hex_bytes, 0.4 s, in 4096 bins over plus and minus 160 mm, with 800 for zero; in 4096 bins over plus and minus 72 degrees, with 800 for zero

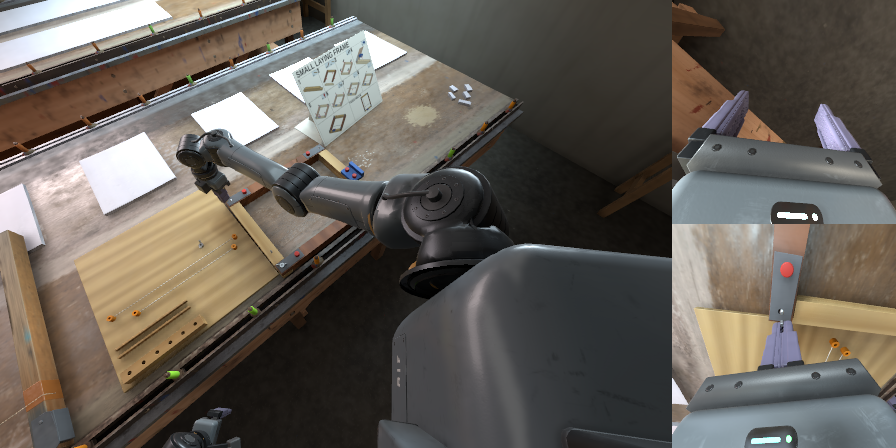R -382 699 505, 1 100 0, 86 0 -52, 3. L -316 870 -157, 0 100 0, -12 0 -99, 94. Base. Head -83 60. Camera 1564, 0 87 50, 100 0 0

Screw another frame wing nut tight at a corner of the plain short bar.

8D67F9888800800800FF2800800800800800800000800800800800800
